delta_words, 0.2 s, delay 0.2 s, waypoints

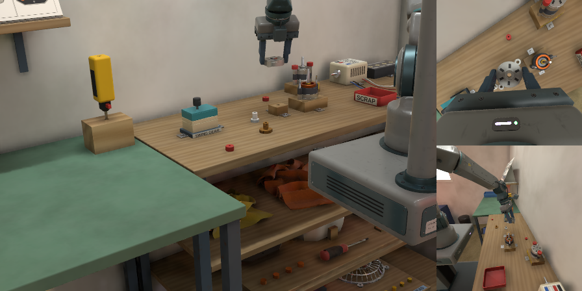R 143 298 1460, -5 94 33, 99 1 14, 56. Camera 1252, -2 35 94, 100 4 0

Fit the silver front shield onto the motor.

R right 87 down 3 away 27 cw 23 tipright 1 close 10
